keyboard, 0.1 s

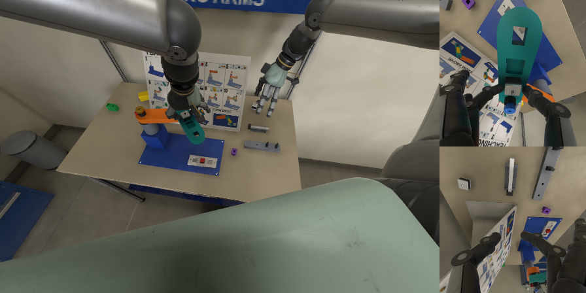R 161 450 500, -36 93 -3, 1 -3 -100, 33, tips 0 -30 144, 23 100 131, 0 21 144, -23 100 131. L -120 404 367, -17 95 26, -85 -1 -53, 32, tips 0 26 145, 23 -80 144, 0 -24 147, -23 -80 144. Base. Camera 1482, 0 86 50, 100 0 0

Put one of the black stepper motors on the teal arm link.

R> d7 f16 w16 e3 l1 z9 thumb 0 -2 0 middle 0 7 1 L> r5 s1 z8 thumb 0 -1 0 index 0 -5 -4 ring 0 -6 -3
